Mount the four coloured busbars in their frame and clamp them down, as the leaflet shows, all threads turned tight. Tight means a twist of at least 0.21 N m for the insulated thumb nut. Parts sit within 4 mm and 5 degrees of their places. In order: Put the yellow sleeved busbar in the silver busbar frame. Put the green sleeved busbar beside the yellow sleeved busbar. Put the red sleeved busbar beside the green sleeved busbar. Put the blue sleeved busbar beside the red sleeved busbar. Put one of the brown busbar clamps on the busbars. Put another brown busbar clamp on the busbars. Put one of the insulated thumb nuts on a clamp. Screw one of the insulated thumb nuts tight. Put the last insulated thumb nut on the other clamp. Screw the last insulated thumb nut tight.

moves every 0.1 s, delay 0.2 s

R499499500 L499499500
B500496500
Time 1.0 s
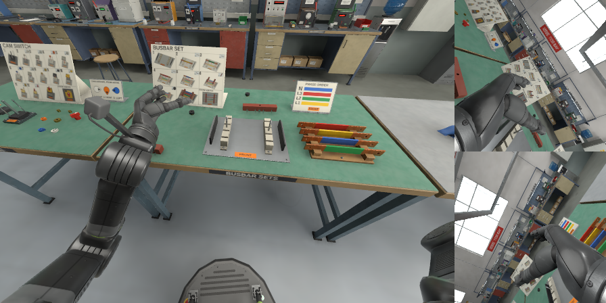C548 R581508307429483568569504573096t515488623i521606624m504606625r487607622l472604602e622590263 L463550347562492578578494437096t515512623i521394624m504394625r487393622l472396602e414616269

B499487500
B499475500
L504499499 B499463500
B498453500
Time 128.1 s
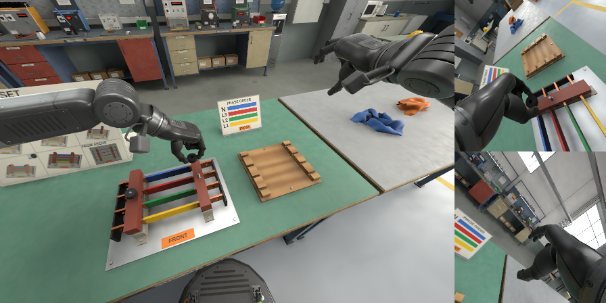C548 R567540356506577564472440575079t515500625i524594625m507594625r490540566l478539559e631544263 L477587319499600501407500462013t515473624i516434625m507455563r490457556l478458551e384537279

L500509497500502499500
hold
L499499499500500500500
hold
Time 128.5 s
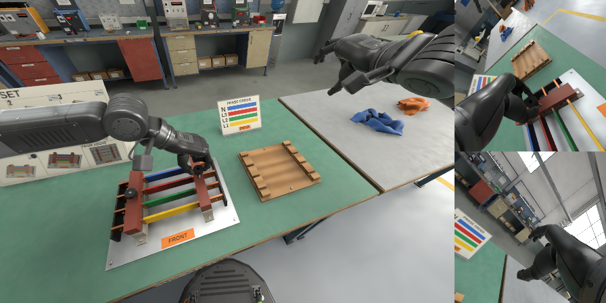C548 R567540356507577564472440575079t515500625i524594625m507594625r490540566l478539559e631544263 L480591315500600501405500468013t515473624i516434625m507455563r490457556l478458551e384539280

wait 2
L499500499
L499503498
L499504497e500497499
L499504497e500497499
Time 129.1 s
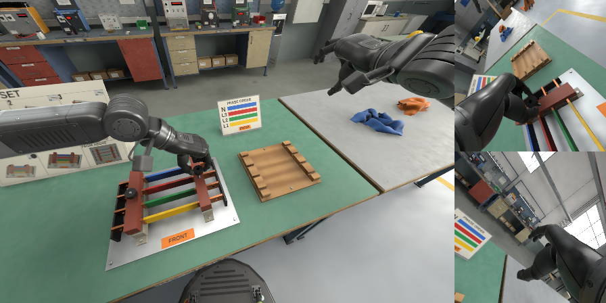C548 R567540356507577564472440575079t515500625i524594625m507594625r490540566l478539559e631544263 L479591315500600501405500468013t515473624i516434625m507455563r490457556l478458551e384539280

L499504498e500501500
L499506499
L499506499
L499505499
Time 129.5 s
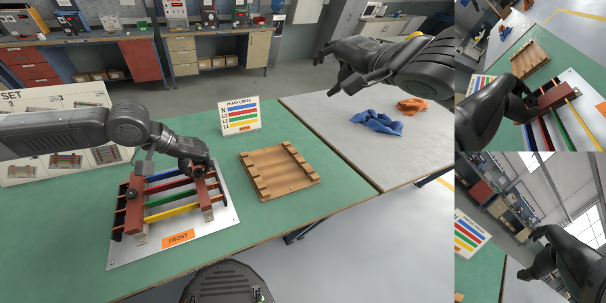C548 R567540357507577564472440575079t515500625i524594625m507594625r490540566l478539559e631545263 L479594315500600500405500468013t515473624i516434625m507455563r490457556l478458551e384539280

L499505499
hold
hold
hold
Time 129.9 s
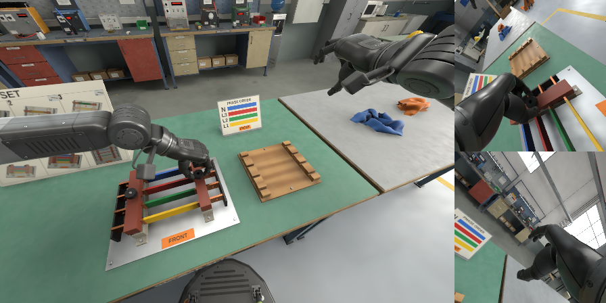C548 R567540356507577564472440575079t515500625i524594625m507594625r490540566l478539559e631545263 L479596315500600501405500468014t515473624i516434625m507455563r490457556l478458551e384540280

L500501499500516500500e503519506
L500501499500533501500e507537513
L500502500500543500500e514540518
L500502499499549500500
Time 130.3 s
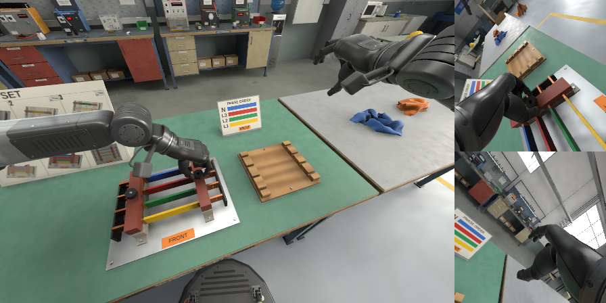C548 R567540357507577564472440575079t515500625i524594625m507594625r490540566l478539559e631545263 L479596315499600501400500490013t516473624i516435625m507455563r490457556l478458551e385548283

L500501499499554501500
L500501499500555501500
L501501499500548500500t500491498i501508498
L501501499499527500500t500498500i500501500
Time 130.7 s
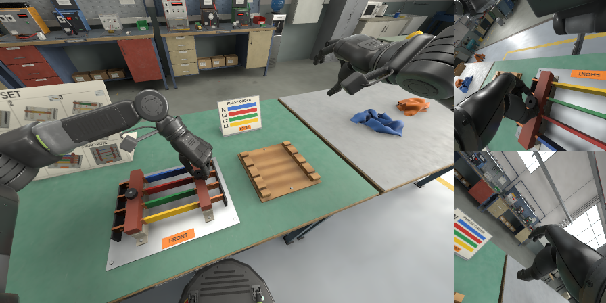C548 R567540357507577564472440575079t515500625i524594625m507594625r490540566l478539559e631545263 L479596315500600501421499561013t517473624i516435625m507455563r490457556l478458551e397556293

Lt499500500i500499500
Lt498501500i500498500
Lt498501500i500498500
Lt499502500i500497500
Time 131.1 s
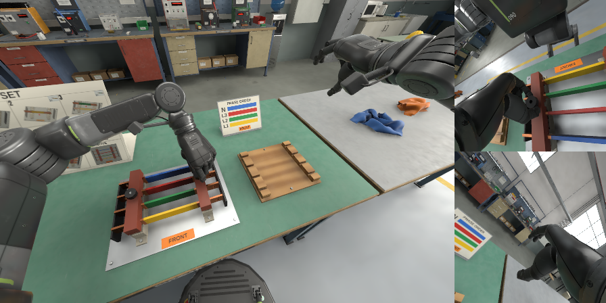C548 R567540357507577564472440575079t515500625i524594625m507594625r490540566l478539559e631545263 L479596315500600500437499578016t518476624i516433625m507455563r490457556l478458551e402557296

Lt499503499i500496500
hold
hold
Lt499500500i500499500m500501504r500501502l500501501
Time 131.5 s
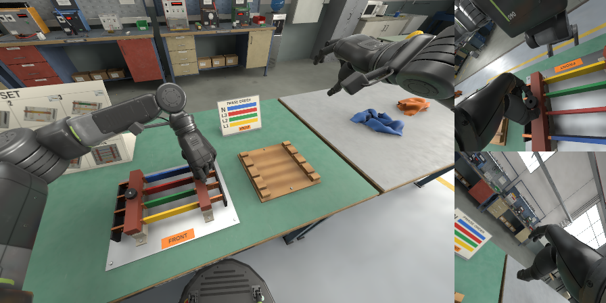C548 R567540356506577564472440575079t515500625i524594625m507594625r490540566l478539559e631545263 L479597315500600500438499578021t517479624i516430625m507455563r490457556l478458551e402557296

Li500499500m500501506r500502506l500502505
Lt498500501i499498500r500501504l500501503
Lm500500506r500503504l501502505
Lm500500505r500502504l501501504
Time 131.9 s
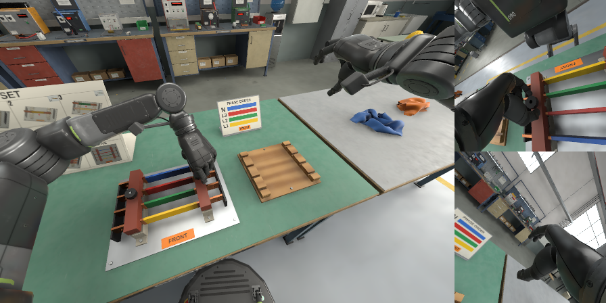C548 R567540356507577564472440575079t515500625i524594625m507594625r490540566l478539559e631545263 L479597315500600500438499578022t516479624i515428625m507456568r490459560l478460555e402557296

Lm500501505
L494499500500499500500m499500502e495496497
L482497502500497500500m499500501r500500502l500500501
L474496505500495500500l500500501
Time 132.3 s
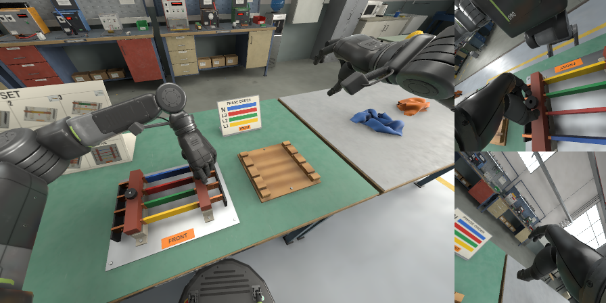C548 R567540356506577564472440575079t515500625i524594625m507594625r490540566l478539559e631545263 L478597315500600500437499578022t515479625i515427625m507457574r490461564l479461559e402556296

L475498510500494499500m500500501r500499501
L482499515500493500500i501505500r500499501
L492499520501493500500i501508500
L504499520501493500500i500507500
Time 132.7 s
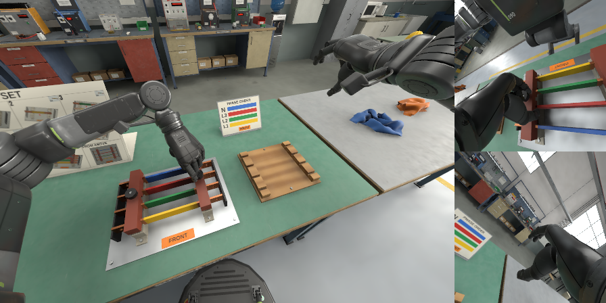C548 R567540357507577564471440575079t515500625i524594625m507594625r490540566l478539559e631545264 L469596319500600500431500572025t515479625i515423626m506456574r490460566l479461559e396556293

L514500513500493500500i499504500
L520500503500494500500i498500500e509497506
L520500492501494500500i498498500
L516500483501494500500i498494500
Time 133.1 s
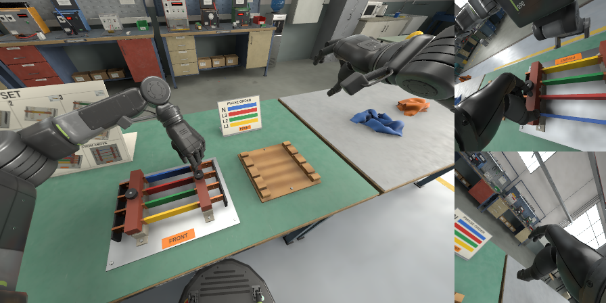C548 R567541357507577564472440575079t515500625i524594625m507594625r490540566l478539559e631545263 L473596324500600500424500565019t515479625i516434625m506456574r490460566l479461559e399556294

L508501476500494500500i499491501
L497500474499494500500i499490501
L485500477499494500500i500493500
L478499488500494500500
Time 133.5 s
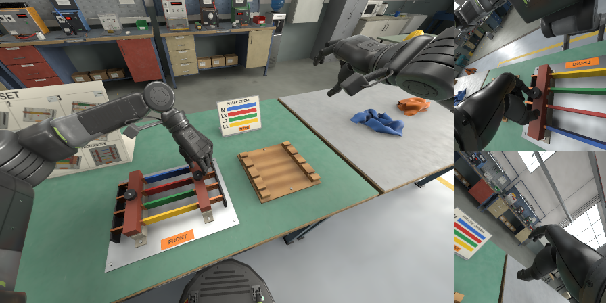C548 R567541356506577564472440575079t515500625i524594625m507594625r490540566l478539559e630545262 L477596317500600500418500558023t515479625i514425626m506456574r490460566l479461559e395556291

L476500501500494500500i501502500
L480500511500494500500i501504500
L488500517500494500500i501506500e496497497
L498500519500493500500i499507499
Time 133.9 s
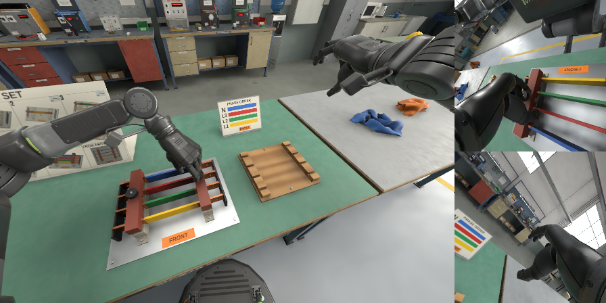C548 R567540357507577564472440575079t515500625i524594625m507594625r490540566l478539559e631545264 L469596316500600500414500551026t515479625i516420626m506456574r490460566l479461559e389557287

L509499517501493500500i499505499
L518500510501493500500i498501500
L523500499500493500500i498498501
L521501488500494500500i498494501
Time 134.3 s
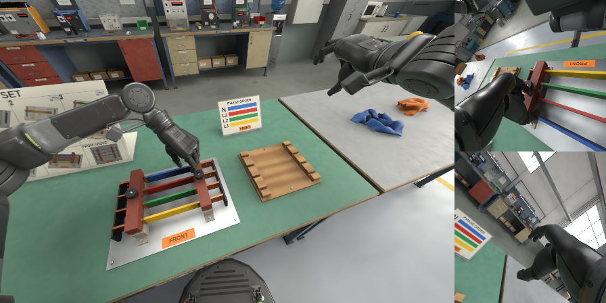C548 R567540357507577564472440575079t515500625i524594625m507594625r490540566l478539559e631545263 L471596322500600501409500542019t515479625i516433624m506456574r490460566l479461559e391555288

L515501479500494500500i498490501
L505500474500494501500i499490501
L492500473499495501500i500494501e483496485
L482499483500494500500
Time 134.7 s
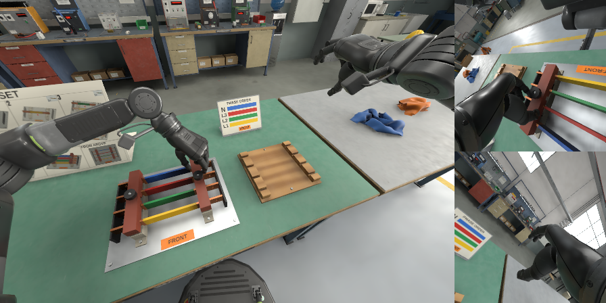C548 R567541356506577564472440575079t515500625i524594625m507594625r490540566l478539559e631544262 L477596316499600500406499533024t515479625i514424625m506456574r490460566l479461559e389555287

L477500494500494499500i501502500
L478500505500494500500i501505499
L484500513500494500500i500506499
L493499518500493500500i499507499
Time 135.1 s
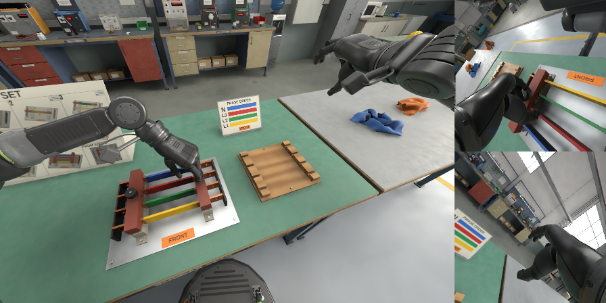C548 R567540357507577564472440575079t515500625i524594625m507594625r490540566l478539559e631545264 L469596313500600501403499525026t515479625i516421626m506456574r490460566l479461559e382555280

L504499519500493500500i498504500
L514500514500493500500
L522501505500494500500
L523501495500494500500i499494501
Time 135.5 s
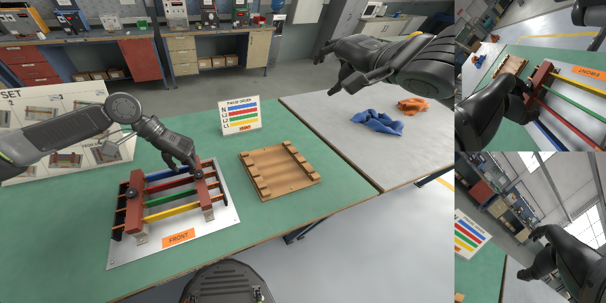C548 R567540357507577564472440575079t515500625i524594625m507594625r490540566l478539559e631545263 L469596320500600500401500515019t515479625i516433625m506456574r490460566l479461559e384555282

L520500484500494500500i499491501e503494503
L512500476500494500500i499490501
L501500471499495500500i500493500
L488499478500494500500
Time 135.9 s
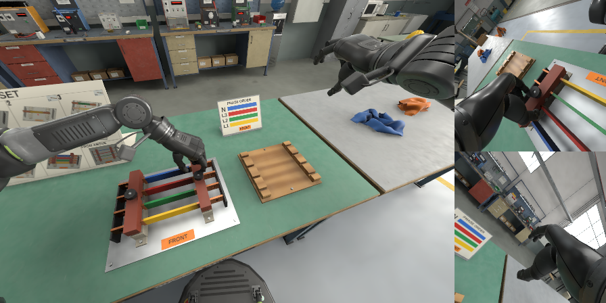C548 R567541356507577564472440575079t515500625i524594625m507594625r490540566l478539559e631544262 L476597315500600500400500505024t515479625i514424626m506456574r490460566l479461559e385553282

L479499488500494500500
L477500499500494500500i501504500
L481500509500494500500i500505500
L488500516500494500500i500507500
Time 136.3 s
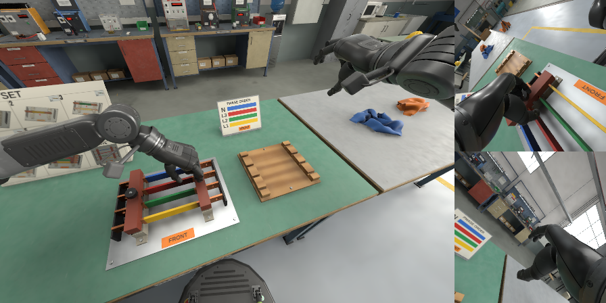C548 R567540357506577564472440575079t515500625i524594625m507594625r490540566l478539559e631545264 L470597311500600500400500497026t515479625i515420626m506456574r490460566l479461559e378553275

L499500520500493500500i498505499
L510500517500493500500
L519500511500493501500i498497500e511494515
L523500502500494501500i498494501
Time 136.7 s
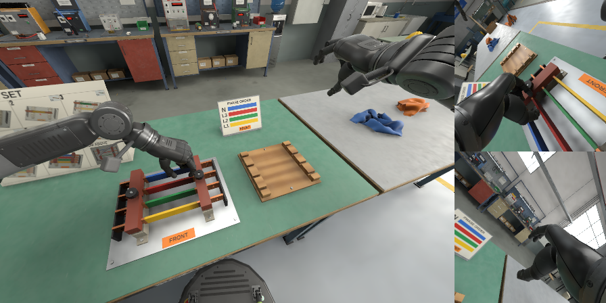C548 R567540357507577564472440575079t515500625i524594625m507594625r490540566l478539559e631545263 L468596317500600500401500488019t515479625i516434624m506456574r490460566l479461559e379553276

L523500490500494500500i499490502
L518500481500494500500i499490502
L508500472499495500500i500493501
L495499476500495500500
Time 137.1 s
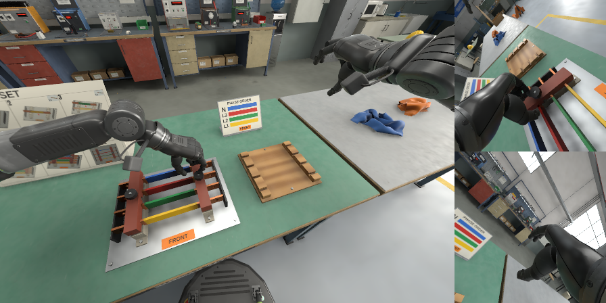C548 R567541356507577564472440575079t515500625i524594625m507594625r490540566l478539559e631544262 L476597315499600500403499478024t515479625i514424626m506456574r490460566l479461559e382551278

L484500483500494500500i501502500
L479500493500494500500i501505499
L479500503500494500500i500506499
L483500511500494500500i500507499
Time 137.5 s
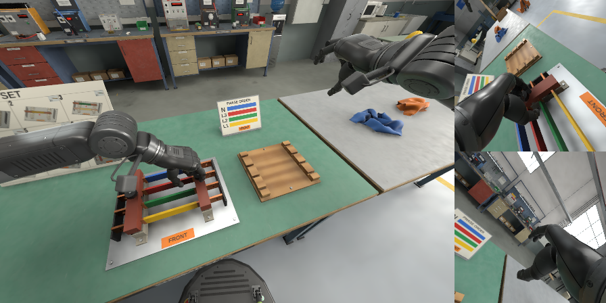C548 R567540357506577564472440575079t515500625i524594625m507594625r490540566l478539559e631545264 L471597308499600500405500469026t515479625i515421626m506456574r490460566l479461559e376551273

L493500519500493500500i498504499
L504500520500493500500e506496510
L515500516500493500500
L522500508500494500500i498494501
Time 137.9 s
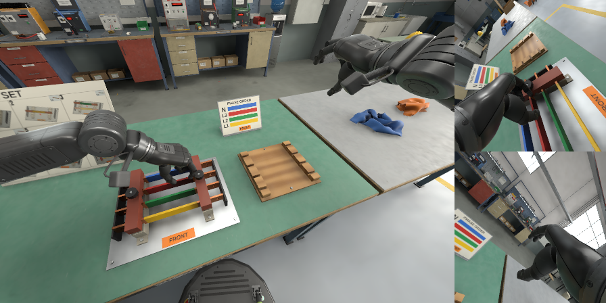C548 R567540357507577564472440575079t515500625i524594625m507594625r490540566l478539559e631545264 L468597314500600500408500461019t515479625i516433624m506456574r490460566l479461559e376551272

L525500497500494500500i499491502
L522500490500495500500i499490502
L515500488i500493501
hold
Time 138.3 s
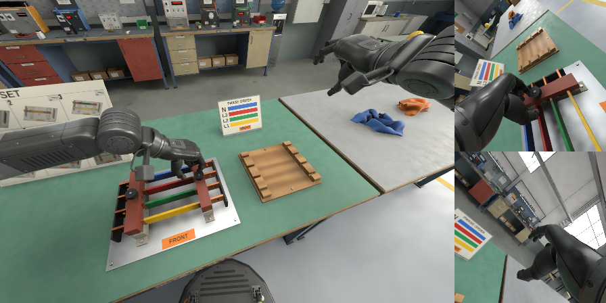C548 R567540356507577564471440575079t515500625i524594625m507594625r490540566l478539559e631544262 L476597315500600500412500452023t515479625i514425626m506456574r490460566l479461559e381549277

L501499498i501501500
Li501503500
hold
hold
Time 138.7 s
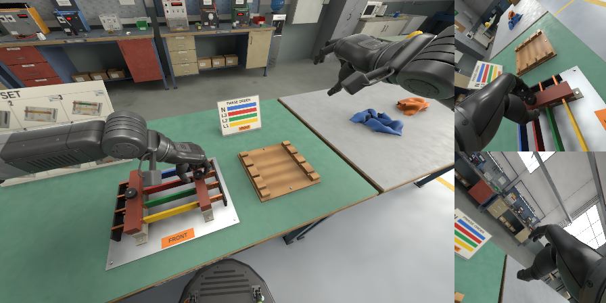C548 R567540357507577564472440575079t515500625i524594625m507594625r490540566l478539559e631545263 L477597314500600500412500452024t515479625i515424626m506456574r490460566l479461559e381549279

L499499490i500502500
L496499481
L488499480i500504499
L481500485i500506499
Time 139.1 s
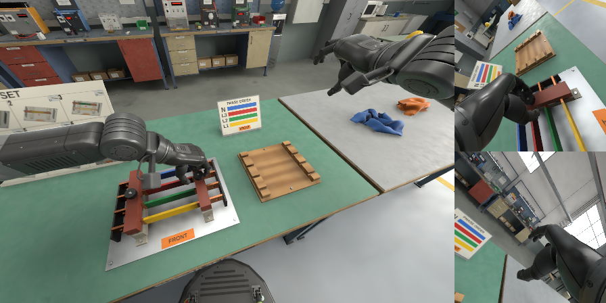C548 R567540357506577564472440575079t515500625i524594625m507594625r490540566l478539559e631545263 L477597310500600500412500452025t515479625i515423626m506456574r490460566l479461559e380549277

L477500496i500508499
L478499507i499507499
L486499517i499504499e497497495
L497500521
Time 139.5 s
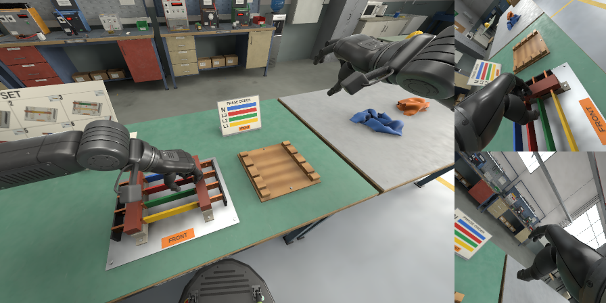C548 R567540357506577564472440575079t515500625i524594625m507594625r490540566l478539559e631545264 L469597308500600501412500452021t515479625i516430625m506456574r490460566l479461559e374550270

L510500519i499497501
L519500515i499494501
L521500509i499490502
L521500503i499485502
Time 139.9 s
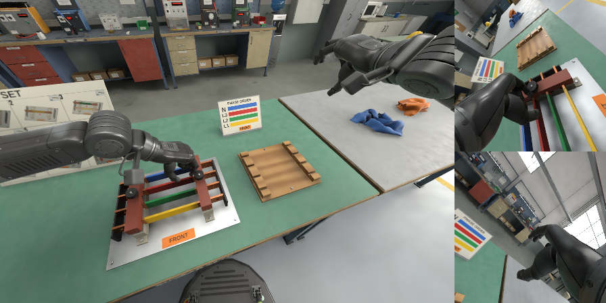C548 R567540357507577564471440575079t515500625i524594625m507594625r490540566l478539559e632545263 L471597316500600500413500452017t515479625i516438623m506456574r490460566l479461559e378549274

L520500497i499483503
L519500491t500496500i499495502
L510499493t500493500i500501500
Li500502499
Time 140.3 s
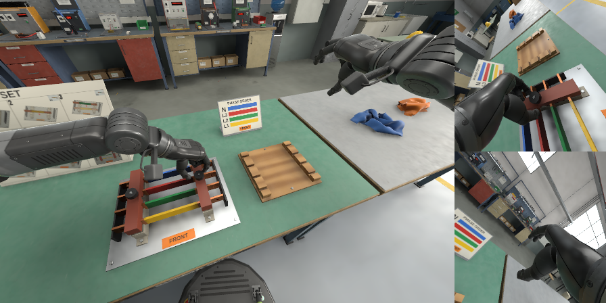C548 R567540356507577564472440575079t515500625i524594625m507594625r490540566l478539559e631545263 L479597316500600500412500452023t515478625i515424626m506456574r490460566l479461559e383549280

Lt500498499i500505499
L498499499500500500500t501489497i501514497m500500499r500500499l500500499
Lt502478493i503525493m500500497r500500497l500500497
Lt504467487i506532487m500500497l501500497
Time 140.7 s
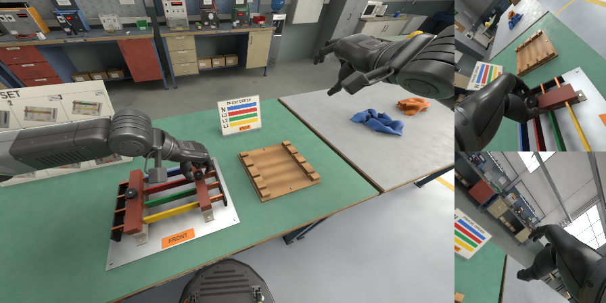C548 R567540357507577564472440575079t515500625i524594625m507594625r490540566l478539559e631545263 L479597315500600500412500452015t515474624i515432625m506456574r490460566l479461559e383549281

Lt504466486i506531486m500500497r500500497
L500498499t504466486m500500497r500500497l501499498
Lm500500497l501499498
Lm500500497r500500497l500500498
Lm500500497r500500497l500500498
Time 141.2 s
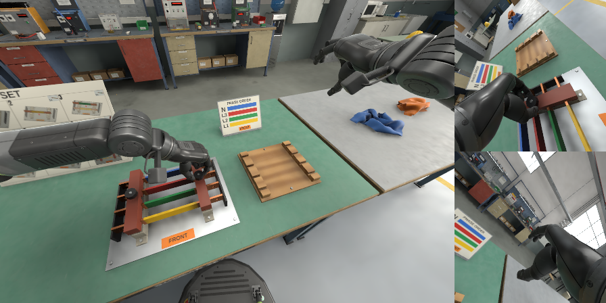C548 R567540357507577564472440575079t515500625i524594625m507594625r490540566l478539559e631545263 L479597315499600500412500452011t515472624i515436624m506456570r490460562l479460556e383549281

hold
L500498499500502500500m500500497r500499497l500499498
L500498499500512500500
L500498499500522500500
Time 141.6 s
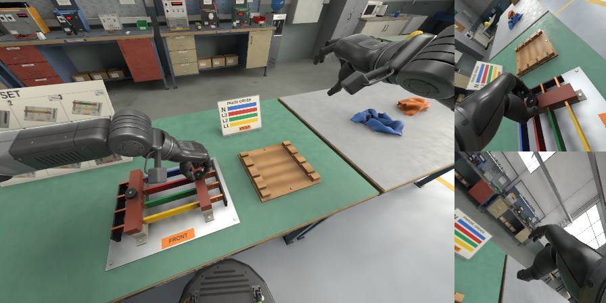C548 R567540357507577564472440575079t515500625i524594625m507594625r490540566l478539559e631545263 L479597315499600500412499452011t515472624i515436624m506456566r490460559l479460553e383549281

L500499499500528500500m500499498r499499499l500499499
L500499498500529500500
L501498498500529500500
L500499498500496500500t496468486i506531486r500498499
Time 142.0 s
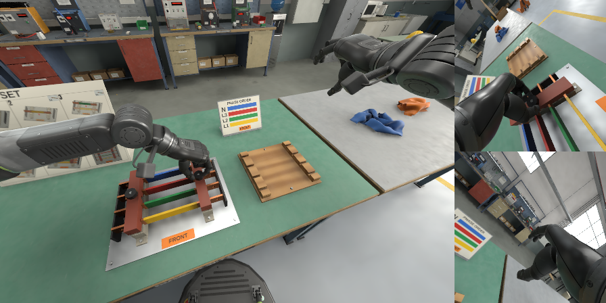C548 R567540356507577564472440575079t515500625i524594625m507594625r490540566l478539559e631545263 L479597315499600500402499482010t521471624i515435624m506456564r490459557l478459552e385552282

hold
Lt494467486l500500499
L500499499
hold
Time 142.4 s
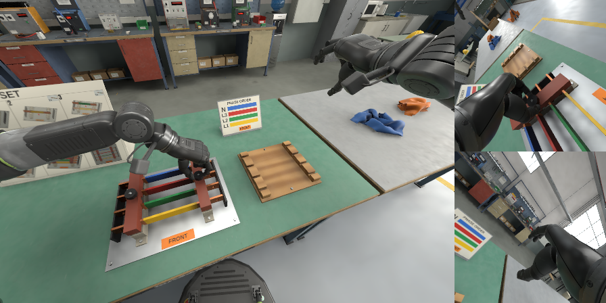C548 R567540356507577564472440575079t515500625i524594625m507594625r490540566l478539559e631545263 L479597316499600501401499484010t520471624i515435624m506455563r490457556l478458551e384552282

L500499499500501500500
L501499498500506500500t496468486
L501499497500512500500
L501499497500515500500
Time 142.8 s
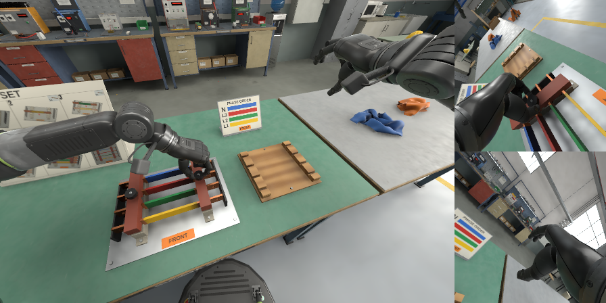C548 R567540357507577564472440575079t515500625i524594625m507594625r490540566l478539559e631545263 L479597316499600501401499485010t520471624i515435624m506455563r490457556l478458551e385552283

L501499497500515500500t494468486i506532485
L501499496500515500500
L501499496499515500500
L501499496499511500500
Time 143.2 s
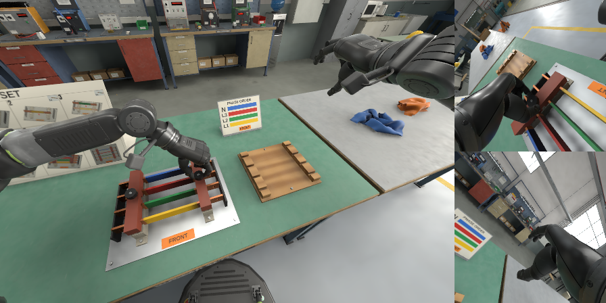C548 R567540356507577564472440575079t515500625i524594625m507594625r490540566l478539559e631545263 L479597315499600501400499505011t520471624i515435624m506455563r490457556l478458551e387554284

hold
Lt492467486
hold
L500499499500500500500
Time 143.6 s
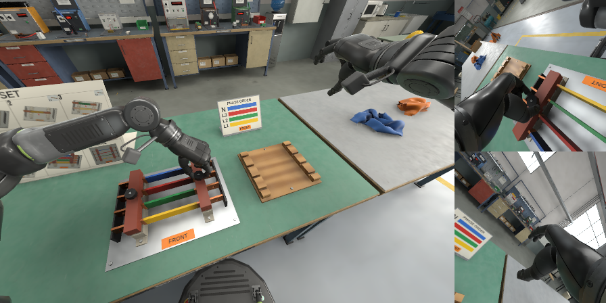C548 R567540356507577564472440575079t515500625i524594625m507594625r490540566l478539559e631545263 L479597315499600501401499516011t520471624i515435624m506455563r490457556l478458551e388555286

hold
hold
Lt491467485
L500499499500500500500
hold
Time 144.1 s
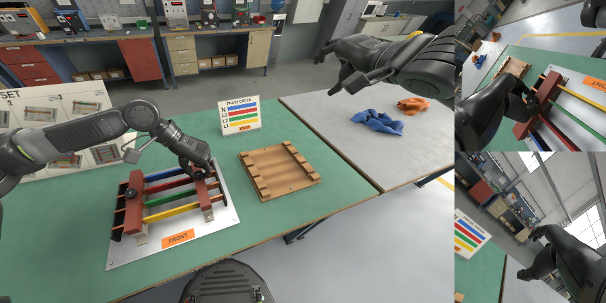C548 R567540356507577564472440575079t515500625i524594625m507594625r490540566l478539559e631545263 L479597315499600501401499515011t520471624i515435624m506455563r490457556l478458551e388555286

hold
Lt490467485i506533484
hold
Lt495483495i503518494
Lt501500500i500501500
Lt500501500i500499500
Lt499501500i500498500
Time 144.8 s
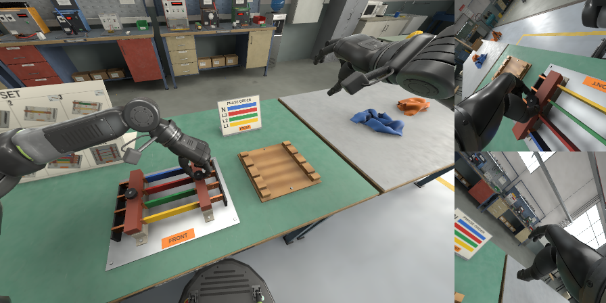C548 R567540357507577564472440575079t515500625i524594625m507594625r490540566l478539559e631545263 L479597316499600501401499514012t521472624i515435625m506455563r490457556l478458551e388555286

Lt498501500i500498500
Lt498502500i500498500
Lt496507499i500494500m500501504r500502503l500501503
Lt495507500m500502507r500501503
Lt496504500i500497501m500502508r500502507l501502506
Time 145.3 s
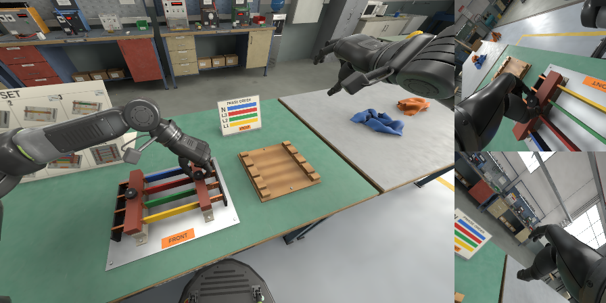C548 R567540357507577564472440575079t515500625i524594625m507594625r490540566l478539559e631545263 L479597315499600501401499515018t519476624i515431625m506456564r490457556l478459551e388555286

Li500499501m500500506r500500504l501501503
Lt499499500m500499504r500501503
Lm500500502r500500502l500500502
Lm500500502
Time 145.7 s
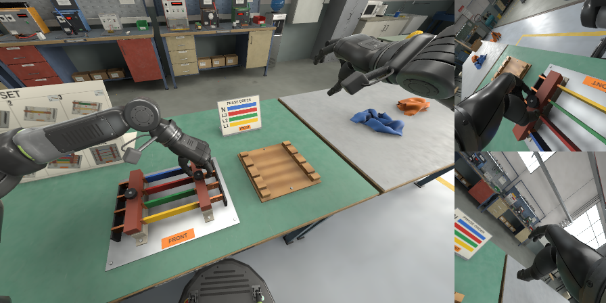C548 R567540357507577564472440575079t515500625i524594625m507594625r490540566l478539559e631545263 L479597315499600501401499515023t515480624i515427626m506457572r490459562l478460556e388555286

Lr500500502
Lm500499501r500500502l500500502
L499492499501502500500
L498480498502503500500l501500501
L495471499504502499500t500503500i500497499r500501501l501500501
L491469502508500499500
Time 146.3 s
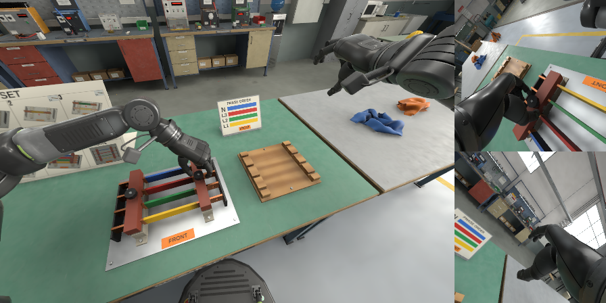C548 R567540357507577564472440575079t515500625i524594625m507594625r490540566l478539559e631545263 L479595315499600502401499517023t515480624i515427626m506456574r490459565l478461559e388553286

L488472504512500498500t500505500i500495500
L486477505513500498500
L486483506513500498500t500505500i500495500
L486486506513500498500e488495485
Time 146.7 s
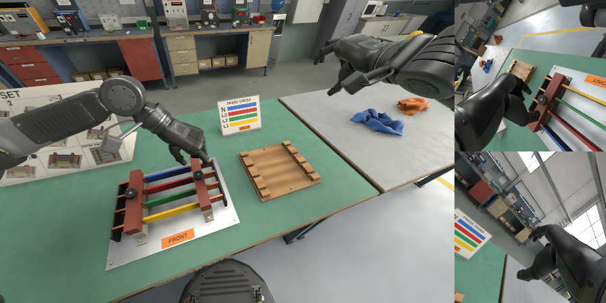C548 R567540357506577564472440575079t515500625i524594625m507594625r490540566l478539559e631545263 L475583317502599515401499517029t515483624i515423625m506456574r490460566l479461560e384549281

L486487507513500497500t500504500i500496500e487495483
L486487506513500497500t500504500i500496500e487499483
L486487506514500498500t500504500i500496500e487502483
L486487506514500498500t500505500i500496500e489500483
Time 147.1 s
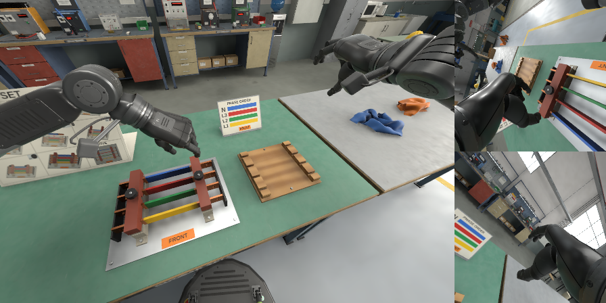C548 R567540357506577564472440575079t515500625i524594625m507594625r490540566l478539559e631545263 L470577322505594534401499517035t515488624i515418625m506456574r490460566l479461560e378548275

L487487506513501498500i500497500
L487488506513501498500t500505500i500496500
L487490506512500498500i500496500
L488490505511500498500t500504500i500496500
